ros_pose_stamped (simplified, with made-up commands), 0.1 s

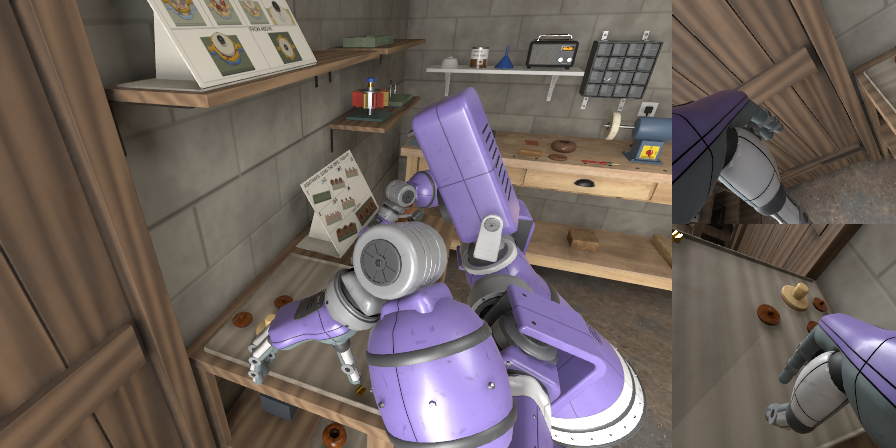R 362 -264 950, 0 1 -100, 73 68 1, 14, tips 15 27 124, 15 68 126, 6 44 74, -10 40 66. L 369 350 1202, 0 0 -100, -100 0 0, 96, tips 15 12 123, 21 -106 124, 4 -106 125, -13 -107 122. Base. Camera 258 654 1592, 20 -85 -49, -98 -22 -2
right_pose: {position: {x: 0.3618, y: -0.2640, z: 0.9505}, orientation: {x: 0.399, y: 0.917, z: 0.004, w: 0.001}}
right_gripper: {position: 0.0142}
right_thumb: {thumb_x: 0.0148, thumb_y: 0.0266, thumb_z: 0.1244}
right_index: {index_x: 0.0151, index_y: 0.0679, index_z: 0.1257}
right_middle: {middle_x: 0.0061, middle_y: 0.0436, middle_z: 0.0743}
right_ring: {ring_x: -0.0099, ring_y: 0.0402, ring_z: 0.0658}
left_pose: {position: {x: 0.3695, y: 0.3502, z: 1.2023}, orientation: {x: -0.707, y: 0.707, z: 0.000, w: 0.000}}
left_gripper: {position: 0.0960}
left_thumb: {thumb_x: 0.0150, thumb_y: 0.0120, thumb_z: 0.1231}
left_index: {index_x: 0.0211, index_y: -0.1057, index_z: 0.1242}
left_middle: {middle_x: 0.0040, middle_y: -0.1062, middle_z: 0.1253}
left_ring: {ring_x: -0.0125, ring_y: -0.1069, ring_z: 0.1215}
base: {forward: 0.0000, left: 0.0000, turn_left: 0.000}

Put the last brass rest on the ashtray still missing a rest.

right_pose: {position: {x: 0.3621, y: -0.2299, z: 0.9471}, orientation: {x: 0.321, y: 0.947, z: 0.004, w: 0.000}}
right_gripper: {position: 0.0143}
right_thumb: {thumb_x: 0.0146, thumb_y: 0.0263, thumb_z: 0.1244}
right_index: {index_x: 0.0148, index_y: 0.0675, index_z: 0.1257}
right_middle: {middle_x: 0.0057, middle_y: 0.0438, middle_z: 0.0740}
right_ring: {ring_x: -0.0099, ring_y: 0.0407, ring_z: 0.0660}
left_pose: {position: {x: 0.3696, y: 0.3502, z: 1.2022}, orientation: {x: -0.707, y: 0.707, z: 0.000, w: 0.000}}
base: {forward: -0.0001, left: 0.0000, turn_left: 0.000}
